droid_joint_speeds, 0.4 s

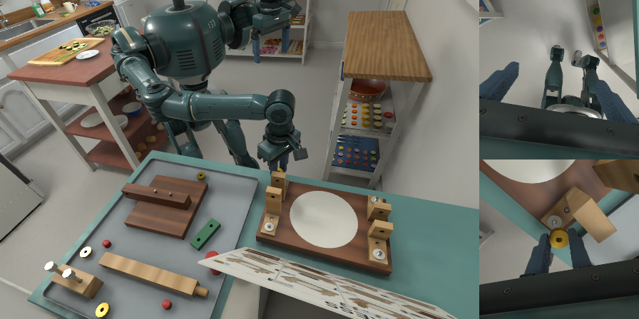R joints 87 7 -84 48 -97 92 -142, 598 -61 104, 0 0 -100, 6 -100 0, 26. L joints 125 48 -91 124 -57 98 -103, 313 163 286, 0 0 -100, 0 -100 0, 110. Torso joints 413. Base. Camera 931 -378 613, -61 36 -70, 59 80 -10

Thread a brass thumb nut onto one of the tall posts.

[-0.01, -0.11, -0.01, -0.20, -0.01, -0.03, -0.14, 1.00, 0.00, 0.00, 0.00, 0.00, 0.00, 0.00, 0.00, 0.00, 0.000, 0.000, 0.000, 0.000]
